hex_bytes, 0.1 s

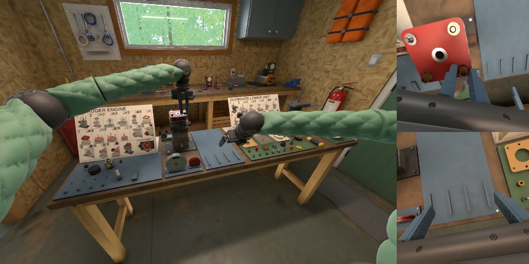R 168 391 561, -14 82 56, 97 0 25, 106. L -77 268 679, 0 100 0, 98 0 -19, 21. Base. Camera 517, 0 50 86, 100 0 0

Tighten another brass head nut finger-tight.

8008008008008008000A27FF8097FE8038015C3C11800800800
